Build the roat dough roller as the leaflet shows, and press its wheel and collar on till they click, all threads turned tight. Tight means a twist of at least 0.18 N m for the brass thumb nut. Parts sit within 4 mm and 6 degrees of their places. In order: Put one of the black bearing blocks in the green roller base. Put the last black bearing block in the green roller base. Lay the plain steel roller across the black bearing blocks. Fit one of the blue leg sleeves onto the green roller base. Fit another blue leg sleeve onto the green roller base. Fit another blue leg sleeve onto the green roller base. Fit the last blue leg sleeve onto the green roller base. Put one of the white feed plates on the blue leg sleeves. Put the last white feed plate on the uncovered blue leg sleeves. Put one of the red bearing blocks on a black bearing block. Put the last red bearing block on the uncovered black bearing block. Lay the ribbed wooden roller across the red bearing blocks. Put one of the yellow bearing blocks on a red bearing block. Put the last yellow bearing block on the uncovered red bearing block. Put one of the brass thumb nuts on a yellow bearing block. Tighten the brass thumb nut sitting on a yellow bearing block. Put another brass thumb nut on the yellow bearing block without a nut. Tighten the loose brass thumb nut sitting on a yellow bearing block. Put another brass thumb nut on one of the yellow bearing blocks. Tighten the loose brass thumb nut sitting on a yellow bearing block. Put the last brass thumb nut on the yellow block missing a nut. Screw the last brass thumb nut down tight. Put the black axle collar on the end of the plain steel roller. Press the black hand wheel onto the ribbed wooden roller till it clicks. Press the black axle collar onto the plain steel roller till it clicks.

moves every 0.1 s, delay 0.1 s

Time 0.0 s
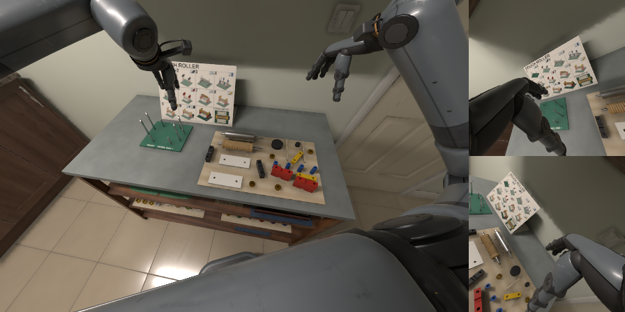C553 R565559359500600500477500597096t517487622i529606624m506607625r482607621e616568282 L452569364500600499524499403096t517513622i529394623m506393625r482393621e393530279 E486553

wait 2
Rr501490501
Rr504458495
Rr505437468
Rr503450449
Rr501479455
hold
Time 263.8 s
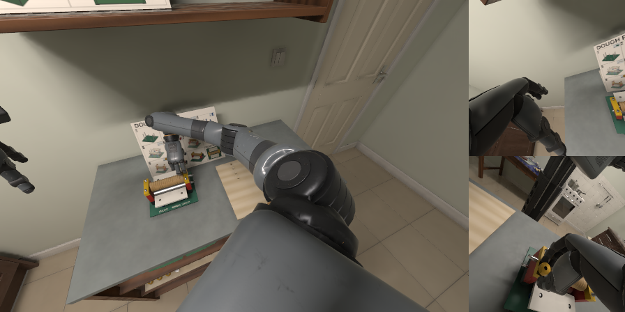C547 R439646368499600500521500402030t516524624i526570625m506570625r487540566e501581343 L380572304500600499580499440096t517513622i529394623m506393625r482393621e388532201 E447547

hold
R500500499500502500500t500505500i500495500m500494500
R500500499500504500500t500511500i499490500m500489500
R501500500500515500500t501505499i500497499m500497499
R501500501500534500500t501510497i500495498m500496497r500500498
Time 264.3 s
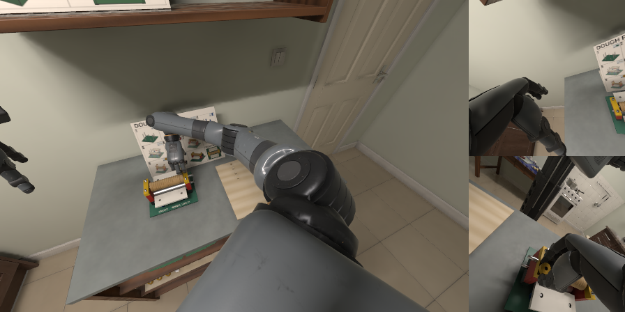C547 R439646368499600499516499401019t516529624i525565625m506563625r487540566e502581343 L380572304500600499580499440096t517513622i529394623m506393625r482393621e388532201 E447547

R501500500500548500500t502517494i499491497m500493496r500500497e550511508
R501499500500553500500t502518494i499490497m500492497r500500497
R501499499500553501500i499489497m500492497r500500497
R501499499500554501500r500500497
R500499499500553501500r500500497
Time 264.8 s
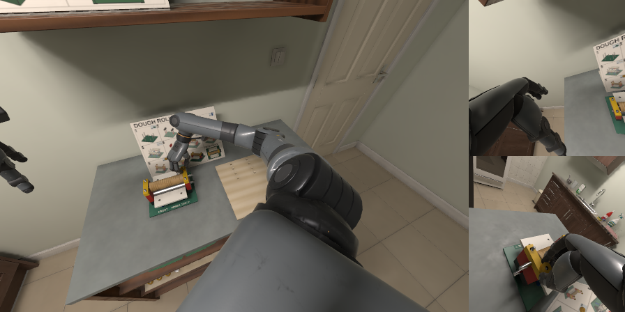C547 R440646368500600501432501427016t516532622i525565624m506563624r487540562e527587345 L380571304500600499580499440096t517513622i529394623m506393625r482393621e388532201 E447547

R500500499500552501500r500500497
R500500499500551501500e535512485
R499499499500549501500r500501498e524522479
R499499499500549501500
R498499499500551501500
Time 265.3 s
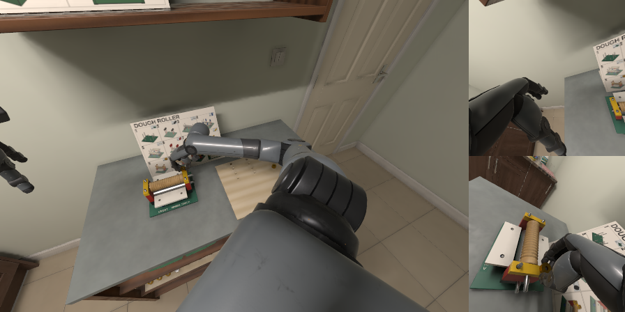C547 R440646368500600500401500514016t516531623i525564624m506563624r487541558e548593338 L380571304500600499580499440096t517513622i529394623m506393625r482393621e388532201 E447547

R498499499500553501500r500501499
R498499499501554500500
R498499500501554500500
R498499500500554500500
R498499500500554499500t504518494m500494498r500501499
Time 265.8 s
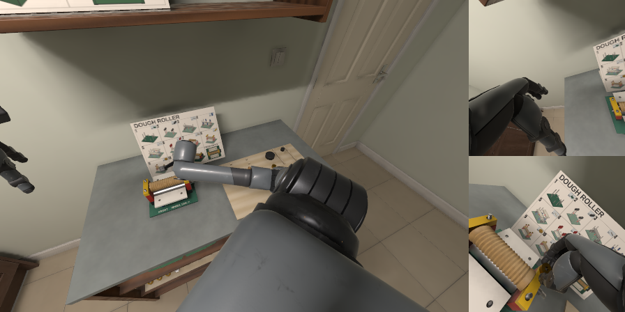C547 R440646368499600500458500591016t516531623i525564624m506562624r487542557e541610324 L380572304500600499580499440096t517513622i529394623m506393625r482393621e388532201 E447547

R498499500500554499500e445512485
R498499500500549499500
R498498500500529499500
R499498500500510499500
hold
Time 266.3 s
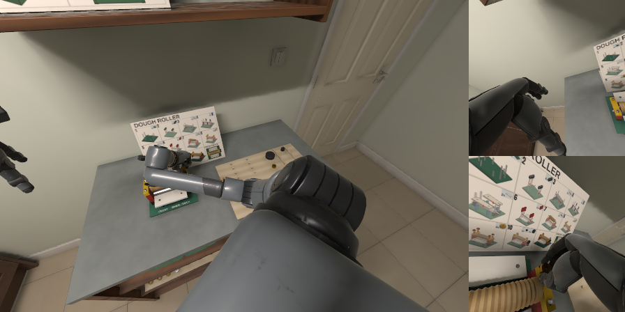C547 R440646368499600500532500595016t515531623i525564624m506563624r486543556e518616316 L380571304500600499580499440096t517513622i529394623m506393625r482393621e388532201 E447547

hold
R499499500500497499500t503513496i499493498m500495498
R499499500500491499500t501504499i500498499m500499499
R499499500500473499500t500499500i500501500m500501500
R500499500500455499500t500499500i500501500m500502500e544493515
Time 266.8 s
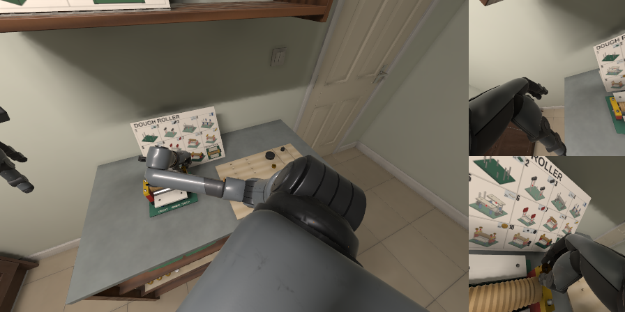C547 R440646368499600500523500597018t516530623i525564624m506563624r486543556e519616317 L380571304500600499580499440096t517513622i529394623m506393625r482393621e388532201 E447547

R500500499500448499500t500499500i500502500m500502500
R501501499500446499500t499499500i500503500m500502500
R502500500500446500500t499498499i500503500m500503500
R502500500499446500500e536469525
R501501500499446500500t500498500m500502500r500499503
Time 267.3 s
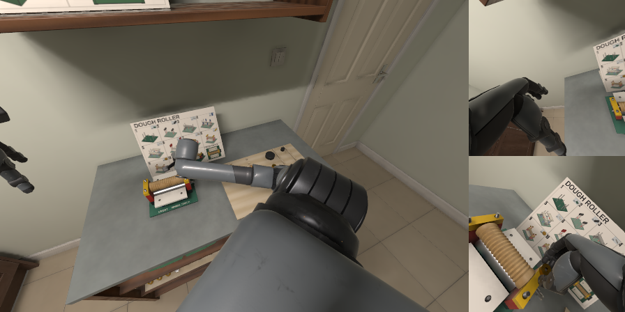C547 R440645368500600501432499574024t515527623i525567624m506567624r486543556e542609325 L380571304500600499580499440096t517513622i529394623m506393625r482393621e388532201 E447547

R501500501500447500500t501498501i500501500m500502500r500498506
R501500501500448500500i500501500r500497507
R501500502500450500500i500501500r500499506e488472523
R500500502499450500500r500500504
R499499501499449500500
